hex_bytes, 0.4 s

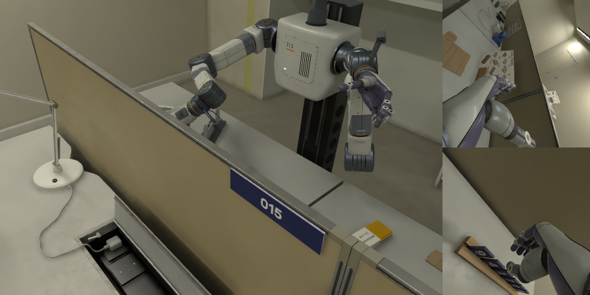R -161 729 1127, -28 86 43, -85 -2 -52, 21, tips 15 29 124, 21 64 125, 4 65 125, -12 65 122, -27 67 109. L 345 429 829, -70 -2 -71, -68 -26 68, 96, tips 15 12 123, 21 -106 124, 4 -106 125, -13 -107 122, -28 -104 102. Base. Camera 1626, 1 57 82, 100 -1 0

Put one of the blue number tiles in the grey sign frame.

91082595C83F75A7E8C8D800800800800800800800800800800800800800800800800800800800800800000800800800800800800800800800800800800800800800800800800
